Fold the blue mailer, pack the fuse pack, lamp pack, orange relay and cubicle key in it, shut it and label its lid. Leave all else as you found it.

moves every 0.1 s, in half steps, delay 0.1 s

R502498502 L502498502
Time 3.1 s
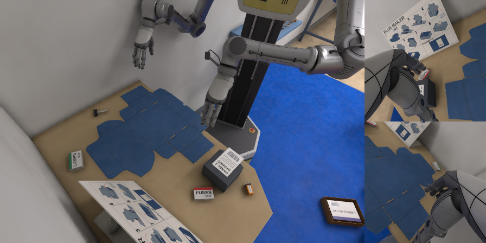C550 R464652474500600500460500408104t509490633i525612635m507613635r489613631e526644550 L534646383500600500539500592104t509510633i525388635m506387635r489387631e629585385

Li499500500m500502500
Li497500500m499521498r500511501
Li494500500m499547484r499545493
Li493500500m500557458r499563468
Lm501540455r500552443
Lm501516469r500523451
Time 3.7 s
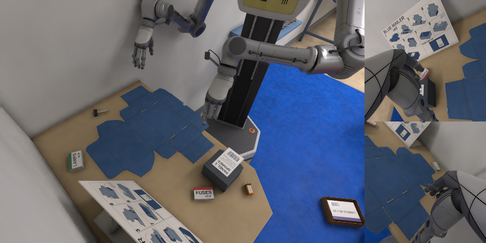C550 R464652474500600500460500408104t509490633i525612635m507613635r489613631e526644550 L534646383500600500539500592078t509510633i518388634m505445605r488446610e629585385

Lm501504488
Lm500501493r501499492
Lm500500495
Ri499500500m500498500 Lr501500499
Ri497500500m499479498r500489501
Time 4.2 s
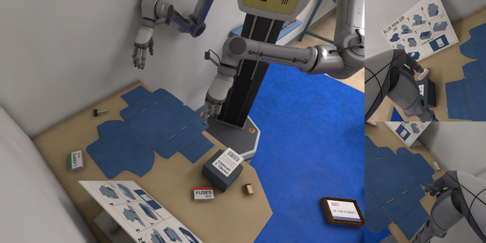C550 R464652474500600500460500408104t509490633i525612635m507613635r489613631e526644550 L534646383500600500539500592073t509510633i517389635m506453581r489456571e629585385

Ri494500500m498453484r499455493
Ri493500499m500443458r499437468
Rm501460455r500448443
Rm502484469r500477451
Rm501496488r501496478
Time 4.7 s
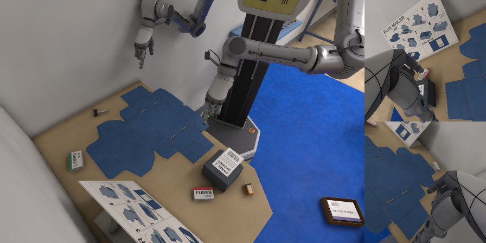C550 R464652474500600500460500408074t509490633i517612634m506549591r488543586e526644550 L534646383500600500539500592073t509510633i517389635m506453581r489457571e629585385

Rm500499493r502500493
Rm500500495r501501497
hold
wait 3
L503500504500500502500
L499502510505498505500
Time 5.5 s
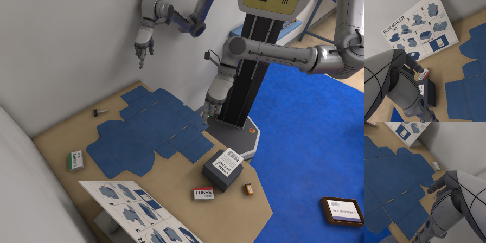C550 R464652474500600500460500408074t509490633i517612634m507547581r489544572e526644550 L534646383500600500539500592073t509510633i517389635m506453581r489457571e629585385

L495508519512494512500e504508501
L488512530521492519500e508508501
L486514541528488524500e513518504
L481514551535482529500e515524506
L477514562544478536500e519528507
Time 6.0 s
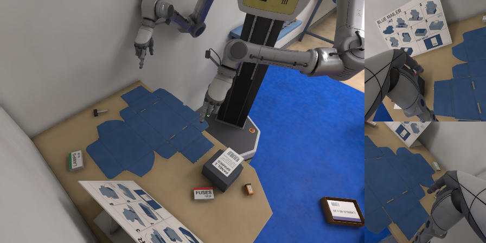C550 R464652474500600500460500408074t509490633i517612634m507547581r489544572e526644550 L530649389488598513535492594073t509510633i517389635m506453581r489457571e631587386

L474508569553472541500e524532509
L472500573563466543500e528538512
L471488575573460544500e530540514
L469474575584454546500e533540515
L468456573596448546500e537544517
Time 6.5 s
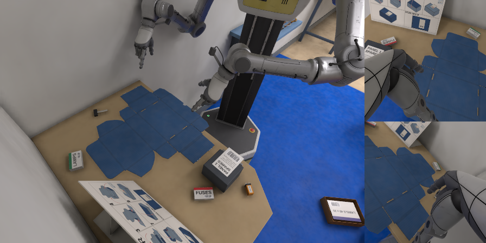C550 R464652474500600500460500408074t509490633i517612634m507547581r489544572e526644550 L521649409448571548518455587073t509510633i517389635m506453581r489457571e637595388

L471434565610444548500e539548520
L476416546622440547500e542550524
L484404516634436545500e545550528
L496402484644434543500e547550531
L511410452652434542500e548550535
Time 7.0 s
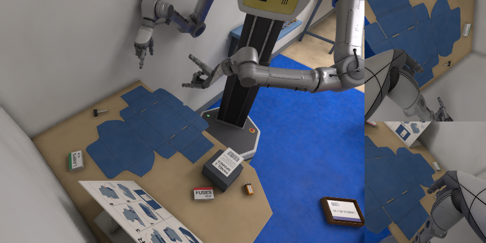C550 R464652474500600500460500408074t509490633i517612634m507547581r489544572e526644550 L512628422408490539517403517073t509510633i517389635m506453581r489457571e646607393

L527428423658434541500e550550539
L546452398662434545500e551550543
L561466382661436549500e547548544
L565454377648440555500e530538538
L552430385617448551500e504526526
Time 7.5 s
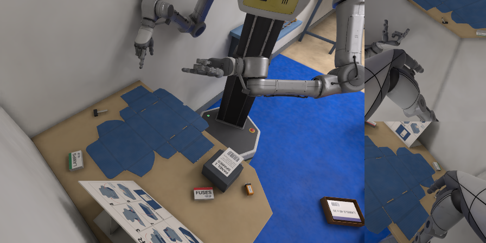C550 R464653474500600500460500408074t509490633i517612634m507547581r489544572e526644550 L519612396424471441565468432073t509510633i517389635m506453581r489457571e659619402

L542428399594454545500
L535448410584458534500
L535476424580462525500
L534502442579468517500e477510509
L531522463578474511500e478512513
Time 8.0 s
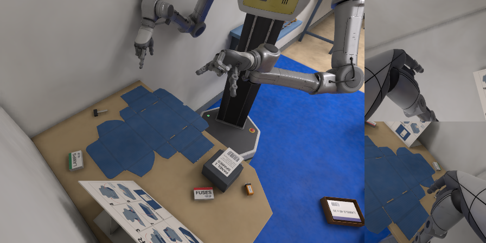C550 R464653474500600500460500408074t509490633i517612634m507547581r489544572e526644550 L531601368458521412585544470073t509510633i517389635m506453581r489457571e657621405

L528540482575478503500e479510511
L526558498572482495500e483508509
L529578508571484488500e487508508
L533586517568486484500
L534584527564488482500
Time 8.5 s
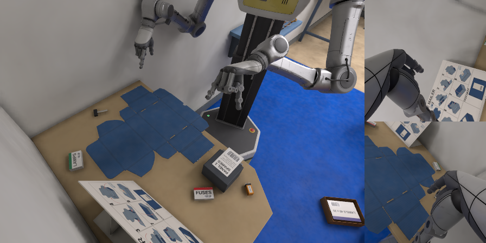C550 R464653474500600500460500408074t509490633i517612634m507547581r489544572e526644550 L539616365474574438586547520073t509510633i517389635m506453581r489457571e654624408

L532574538558492481500
L531560544550494481500e493506507
L527550547544498481500
L525540543538500484500
L522530537530500487500
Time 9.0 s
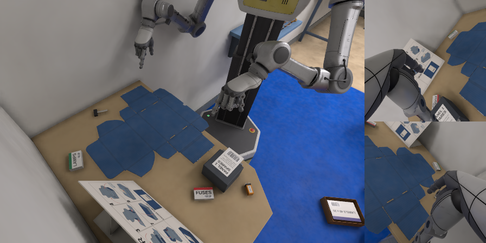C550 R464652474500600500460500408074t509490633i517612634m507547581r489544572e526644550 L547636376491598480589516542073t509510633i517389635m506453581r489457571e653626410

L519520532523500489500
L514512524517502491500
L508506515510502497500
L505502507504500499500
hold
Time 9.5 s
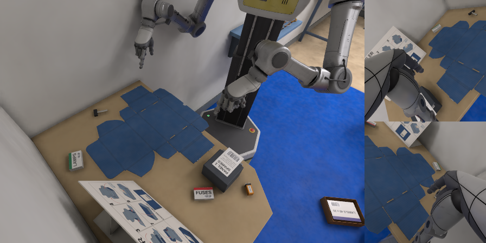C550 R464652474500600500460500408074t509490633i517612634m507547581r489544572e526644550 L551642384500600499590500543073t509510633i517389635m506453581r489457571e653626410

hold
hold
hold
hold
L504496501
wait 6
R515494467500488500500t500503501i499497501
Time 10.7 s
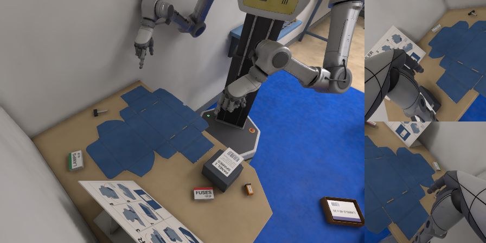C550 R464652474500600500460500408074t509490633i517612634m507547581r489544572e526644550 L551642384500600500590500543073t509510633i517389635m506453581r489457571e653626410

R529490433500476500500t501504501i500495502
R534488416500470500500i500493502
R534488418500470500500t500508502i500489502m500500498r500500498
R535486420498470500500t500501500i500498500m500500499r500499500
R535488420498470500500t501502499i500499499e465498440
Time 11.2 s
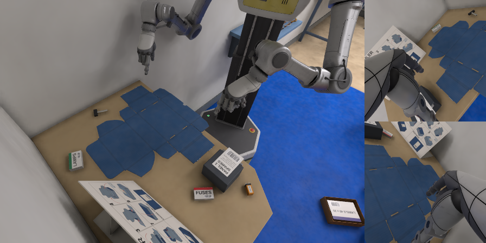C550 R469651458500600501478501402064t509495634i516603636m507547580r489544571e519644542 L551642384500600500590500543073t509510633i517389635m506453581r489457571e653626410

R535488420498470500500i500500499m500500501r500500501e466496434
R532488418500470500500t500501499i500497499e466494434
R532488418500470500500t501504500i500497500e466490432
R534488418498470500500t501506500i500496500
R535488420498470500500i500496500
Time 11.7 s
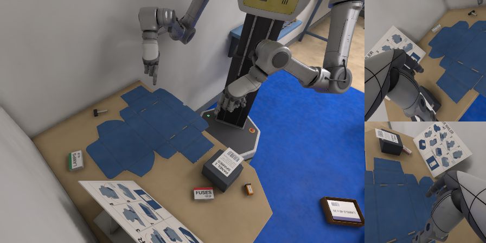C550 R477648437500600501506501400059t510499634i516600635m507547580r489543572e509642526 L551642384500600500590500543073t509510633i517389635m506453581r489457571e653626410

R535486420498470498500t501505500i500495500
R533486420498470500500t501505499i500496499
R533488420498470500500t500508500i500493500m500500499r500500499
R535488420500470500500t501503499i500499499m500499500r500500499
R534488418500470500500t501504496i500497496m500500501r500499500e486474417
